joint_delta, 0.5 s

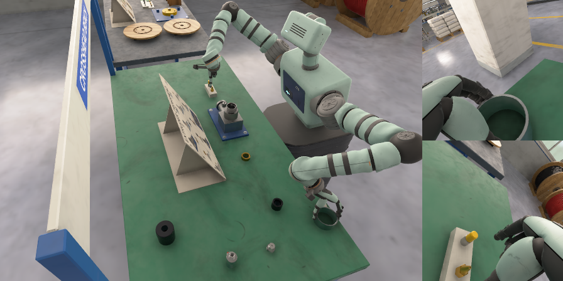R joints 135 71 -119 117 -114 128 -47, 423 -291 92, 0 -1 -100, -49 -87 1, 60, tips 13 -11 103, 13 88 104, 5 36 62. L joints 70 117 -78 129 -142 132 -24, 276 530 28, 10 41 -91, 96 -26 -1, 65, tips 13 1 105, 18 -77 105, 3 -77 105. Torso joints 153. Base. Camera 799 834 849, -22 -67 -71, -95 30 1

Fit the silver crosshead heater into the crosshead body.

Rt500500500i501501500m500500500 L502497518493491528476484t502457493i499529496m501516498 B500500500
